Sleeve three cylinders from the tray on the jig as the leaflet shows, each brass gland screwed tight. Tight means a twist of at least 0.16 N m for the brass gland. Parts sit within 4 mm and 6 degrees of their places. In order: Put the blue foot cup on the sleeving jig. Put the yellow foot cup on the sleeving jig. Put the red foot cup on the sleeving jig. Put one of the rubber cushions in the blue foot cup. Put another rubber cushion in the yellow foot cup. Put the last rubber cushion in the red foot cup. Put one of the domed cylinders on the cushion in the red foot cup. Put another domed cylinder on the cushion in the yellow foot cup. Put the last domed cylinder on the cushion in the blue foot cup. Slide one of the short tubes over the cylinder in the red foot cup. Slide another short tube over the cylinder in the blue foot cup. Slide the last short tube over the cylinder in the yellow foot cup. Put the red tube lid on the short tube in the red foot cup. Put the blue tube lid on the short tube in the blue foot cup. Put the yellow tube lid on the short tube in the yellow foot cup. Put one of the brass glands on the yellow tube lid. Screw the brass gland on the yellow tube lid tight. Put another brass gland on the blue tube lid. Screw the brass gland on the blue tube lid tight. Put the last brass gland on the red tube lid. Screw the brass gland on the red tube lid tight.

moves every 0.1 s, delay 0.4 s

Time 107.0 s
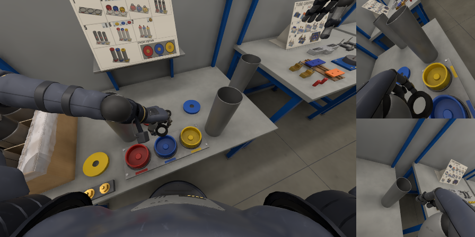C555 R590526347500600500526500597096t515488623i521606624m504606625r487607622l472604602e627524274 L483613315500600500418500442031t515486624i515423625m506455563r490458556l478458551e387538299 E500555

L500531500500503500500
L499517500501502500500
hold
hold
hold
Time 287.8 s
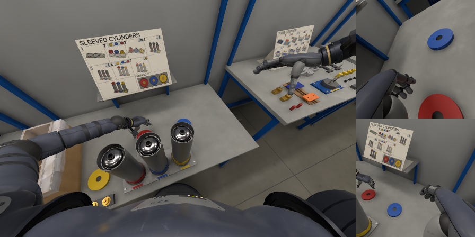C555 R590573348457586474450500586096t515472614i521621614m504622616r488622612l471618591e634534262 L442672352500600500439500421096t515528614i521397625m504416625r488420621l473417609e382585280 E500555

Lm500505500r500505500l500505500
Lm500505500r500505500l500505500
Lm500505500r500505500l500505500
Lm500505500r500505500l500505500
Lm500505500r500505500l500505500
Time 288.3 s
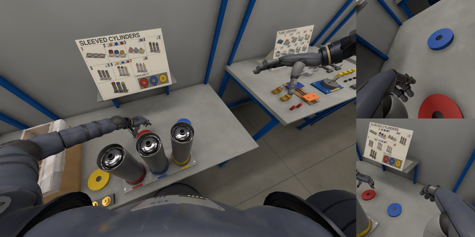C555 R590573348457586474450500586096t515472614i521621614m504622616r488622612l471618591e634534262 L442672352500600500439500421096t515528614i521397625m504425625r488429621l473426609e382585280 E500555

Lm500505500r500505500l500505500
Lm500505500r500505500l500505500
Lm500505500r500505500l500505500
Lm500505500r500505500l500505500
Lm500505500r500505500l500505500
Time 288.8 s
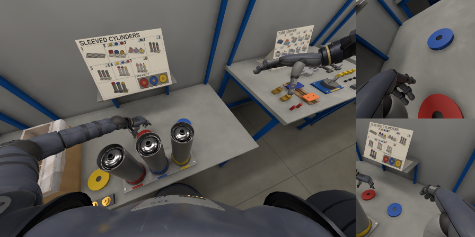C555 R590573348457586474450500586096t515472614i521621614m504622616r488622612l471618591e634534262 L442672352500600500439500421096t515528614i521397625m504432625r488436621l473433609e382585280 E500555

Lm500505500r500505500l500505500
Lm500505500r500505500l500505500
Lm500505500l500505500
Lm500505500l500503500
Lm500505500
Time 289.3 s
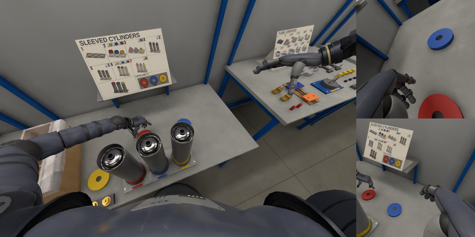C555 R590573348457586474450500586096t515472614i521621614m504622616r488622612l471618591e634534262 L442672352500600500439500421095t515528614i521397625m504439625r488444622l473441609e382585280 E500555

Lt500497502i500501501m500501500r499482501l499485501
Lt500492504i500505501m500501498r500478500l500477500
Lt500495503i500505500m500502500r500504500l500502500
Lt500496502i500505500r500507499l501509499
Lt500498502r500507499l501508499
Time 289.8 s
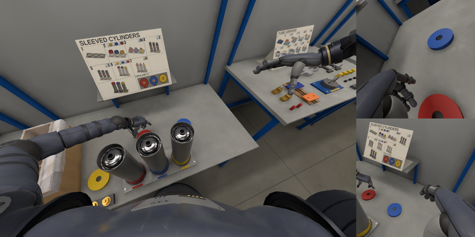C555 R590573348457586474450500586096t515472614i521621614m504622616r488622612l471618591e634534262 L442672352500600500439500421091t515528614i521397625m504447626r488449622l473447609e382585280 E500555

Li500504500r500507499l501506499
Lt500498502i500504500r500505500
Lt500498501i500504500l500505500
Lt500498501i501504500r500503500
Lt500493504i501504500
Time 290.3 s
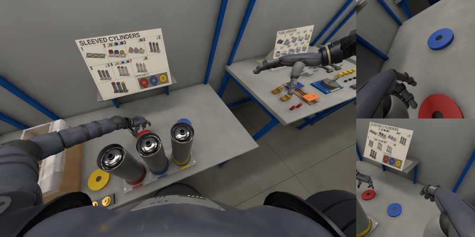C555 R590573348457586474450500586096t515472614i521621614m504622616r488622612l471618591e634534262 L442672352500600500439500421079t515521618i521404626m504450626r487442622l472442610e382585280 E500555

Lt500494503i500504500
Lt500494503i500504500
Lt500495502i500504500
Lt500496502i500504500
Lt500496501i500504500
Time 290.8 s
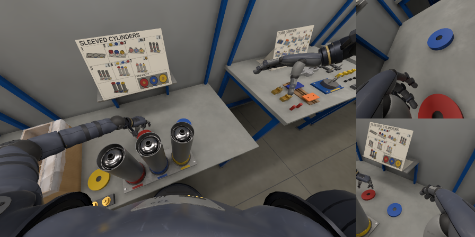C555 R590573348457586474450500586096t515472614i521621614m504622616r488622612l471618591e634534262 L442672352500600500439500421071t515516621i521411626m504450626r487449622l472447609e382585280 E500555

Lt500495501i500505500
Lt500494501i500505500
Lt500495500i500505500
Lt500496500i500505500
Lt500497500i500505500
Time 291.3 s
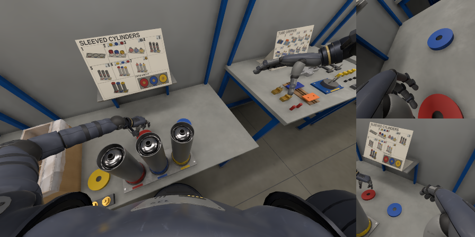C555 R590573348457586474450500586096t515472614i521621614m504622616r488622612l471618591e634534262 L442672352500600500439500421060t515509624i521417626m504450626r487449622l472447609e382585280 E500555

Lt500496500i500505500
Li500506500
Li500506500
Lt500496500i500506500
Lt500496500i500506500
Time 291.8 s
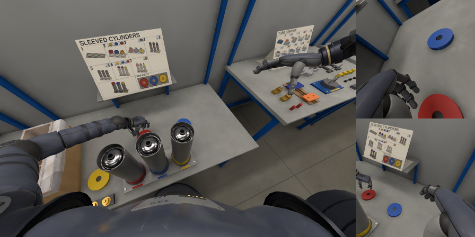C555 R590573348457586474450500586096t515472614i521621614m504622616r488622612l471618591e634534262 L442672352500600500439500421049t515501625i521425626m504450626r487449622l472447609e382585280 E500555

Lt500495500i500506500
Lt500492500i500506500
Lt500488500i500506500
Lt500486500i500506500
Lt500486500i500506500
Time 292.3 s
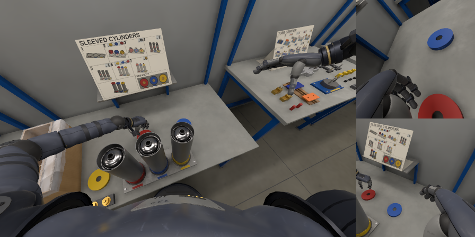C555 R590573348457586474450500586096t515472614i521621614m504622616r488622612l471618591e634534262 L442672352500600500439500421039t515495625i521434626m504450626r487449622l472447609e382585280 E500555

Lt500488500i500506500
Lt500489500i500507500
Lt500490500
Lt500491500i500503500m500497500r500498500l500499500
L499505498500499500500t500502499i500486500m500488499r500486500l500488500
